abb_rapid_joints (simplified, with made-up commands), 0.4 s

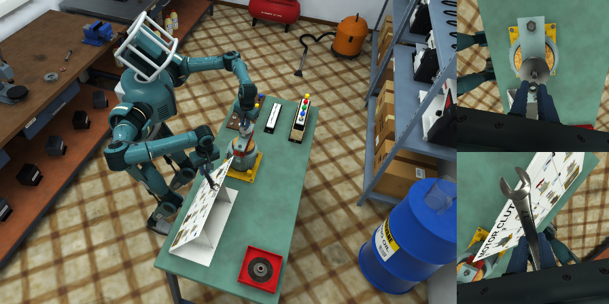R joints 137 56 -124 103 -64 92 81, 427 -298 1100, -1 0 -100, -66 -75 0, 17. L joints 103 17 -88 79 -79 99 136, 497 46 1067, -1 0 -100, 96 -29 -1, 16. Torso joints 384. Base. Camera 730 -1039 2150, -18 63 -76, 95 32 4
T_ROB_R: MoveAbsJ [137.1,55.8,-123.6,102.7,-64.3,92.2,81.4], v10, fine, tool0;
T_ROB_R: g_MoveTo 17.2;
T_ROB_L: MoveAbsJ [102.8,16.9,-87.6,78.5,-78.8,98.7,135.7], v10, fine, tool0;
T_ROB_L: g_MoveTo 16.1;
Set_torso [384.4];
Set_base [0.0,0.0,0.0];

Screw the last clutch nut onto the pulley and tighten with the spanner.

T_ROB_R: g_MoveTo 0.0;
T_ROB_L: MoveAbsJ [102.9,18.4,-88.7,79.0,-78.6,98.0,149.9], v40, fine, tool0;
T_ROB_L: g_MoveTo 0.2;
